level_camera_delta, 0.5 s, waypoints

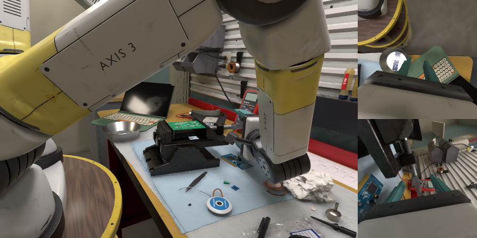R 197 205 630, -6 5 100, -2 -100 5, 80. L -280 147 825, -20 98 -6, -30 0 95, 39. Camera 299, 1 29 96, 100 -3 0

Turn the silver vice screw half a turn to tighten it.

R500500500500500500421 L500500500
